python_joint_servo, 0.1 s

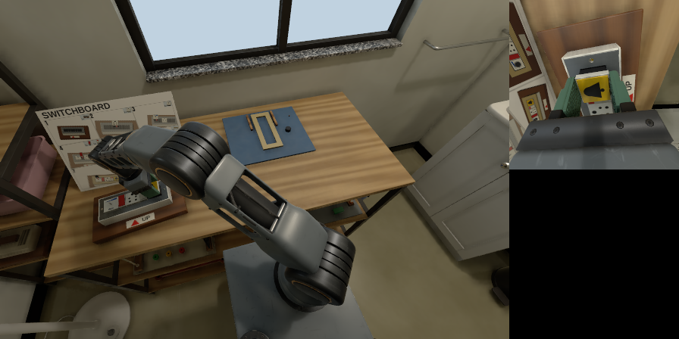R joints -48 49 74 -7 64 134, 438 386 103, 1 -16 -99, -99 -12 1, 44. Torso joints 496. Base. Camera 9 148 713, 55 -15 -82, -26 -97 0
arm.servo_j([-0.835, 0.850, 1.292, -0.124, 1.116, 2.344])
arm.gripper.move(0.044)
torso.move(0.496)
base.move(0.000, 0.000, 0.000)

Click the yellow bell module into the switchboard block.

arm.servo_j([-0.835, 0.858, 1.294, -0.125, 1.106, 2.345])
arm.gripper.move(0.036)
